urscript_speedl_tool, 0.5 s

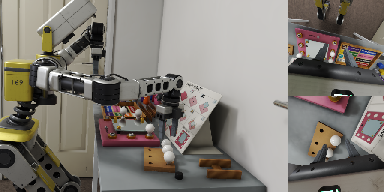R 122 342 1056, 0 100 0, 75 0 66, 57. L -228 157 1374, 0 100 1, -21 -1 98, 52. Base. Camera 430, 2 18 98, 100 -8 0

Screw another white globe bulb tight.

speedl(in_tool([0.002, -0.002, 0.024, 0.00, 0.00, 0.00]), a=5) # right
rq_move(122) # right
speedl(in_tool([0.000, 0.000, 0.000, 0.00, 0.00, 0.00]), a=5) # left
rq_move(135) # left
set_base([0.000, 0.000, 0.000])
